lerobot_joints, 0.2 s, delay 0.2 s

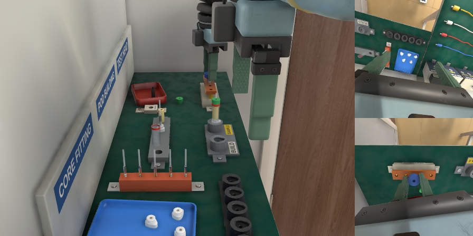R joints 83 67 -78 94 -101 79 -166, 465 -437 872, 0 0 -100, -22 98 0, 27. L joints 100 22 -75 98 -96 103 -106, 469 71 1023, 0 0 -100, 0 100 0, 110. Torso joints 467. Base. Camera 553 461 1206, 0 -89 -46, -100 1 -1
{"right_j1.pos": 82.8, "right_j2.pos": 67.3, "right_j3.pos": -77.8, "right_j4.pos": 94.4, "right_j5.pos": -100.7, "right_j6.pos": 78.9, "right_j7.pos": -165.7, "right_grip.pos": 24, "left_j1.pos": 100.4, "left_j2.pos": 22.4, "left_j3.pos": -75.2, "left_j4.pos": 98.3, "left_j5.pos": -96.1, "left_j6.pos": 102.5, "left_j7.pos": -105.8, "left_grip.pos": 100, "t1.pos": 466.6, "forward.pos": 0.0, "left.pos": 0.0, "turn_left.pos": 0.0}

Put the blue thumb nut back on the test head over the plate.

{"right_j1.pos": 81.9, "right_j2.pos": 67.0, "right_j3.pos": -78.1, "right_j4.pos": 93.7, "right_j5.pos": -101.2, "right_j6.pos": 77.8, "right_j7.pos": -165.9, "right_grip.pos": 19, "left_j1.pos": 100.4, "left_j2.pos": 22.4, "left_j3.pos": -75.2, "left_j4.pos": 98.3, "left_j5.pos": -96.1, "left_j6.pos": 102.5, "left_j7.pos": -105.8, "left_grip.pos": 100, "t1.pos": 466.4, "forward.pos": -0.1, "left.pos": -0.1, "turn_left.pos": 0.0}
